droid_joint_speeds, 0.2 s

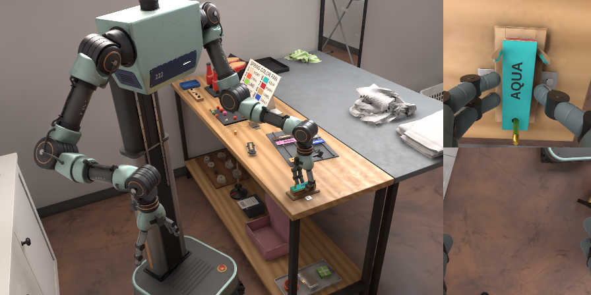R joints -15 39 112 38 -92 -76, 347 -385 146, 0 0 -100, 0 100 0, 126, tips 0 -75 146, 12 74 147, -12 74 147. L joints 18 0 65 0 -83 151, 508 235 42, 0 0 -100, 87 -49 0, 33, tips 0 26 145, 12 -24 146, -12 -24 146. Torso joints 892. Base. Camera 1056 -906 976, -55 66 -51, 79 60 -7

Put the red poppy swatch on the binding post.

[0.00, 0.00, 0.00, 0.00, 0.00, 0.00, 0.00, 0.000, 0.000, 0.000, 0.000, 0.000, 0.000, 0.000, 0.000, 0.000, -0.03, -0.01, 0.16, 0.00, -0.13, 0.00, 0.72, 0.000, 0.006, 0.000, 0.000, -0.005, 0.000, 0.000, -0.005, 0.000, 0.000, 0.000, 0.000, 0.00]
